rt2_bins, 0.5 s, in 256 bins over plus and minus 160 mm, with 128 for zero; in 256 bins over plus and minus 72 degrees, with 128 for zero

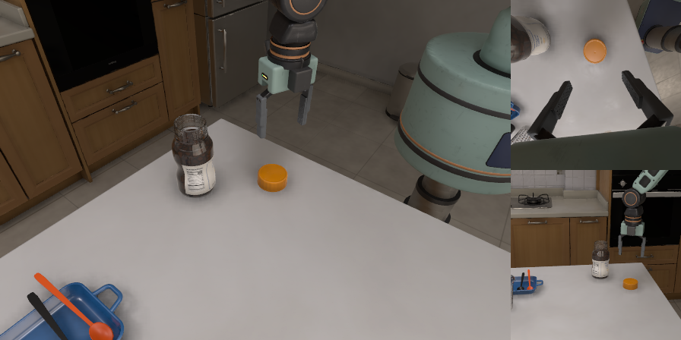R 131 -532 163, 0 0 -100, -38 92 0, 80. Camera 657 -668 521, -74 13 -66, 14 99 3

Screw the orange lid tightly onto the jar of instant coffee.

0 119 126 80 128 128 132 0
